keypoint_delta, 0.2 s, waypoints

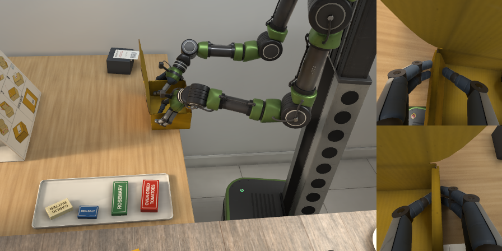R -92 1070 1514, -68 73 -4, -14 -7 99, 4, tips 0 -15 143, 12 7 145, -12 6 145. L -63 1042 1293, -60 80 3, -13 -14 98, 17, tips 0 13 141, 12 -20 144, -12 -22 144. Base. Camera 1096, 3 64 77, 100 -5 0

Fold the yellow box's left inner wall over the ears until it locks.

R505512500490490501491491492t500516493i500488493m500488494 L496510505505506500508503480t500509503i500497501m500498501 B500500500
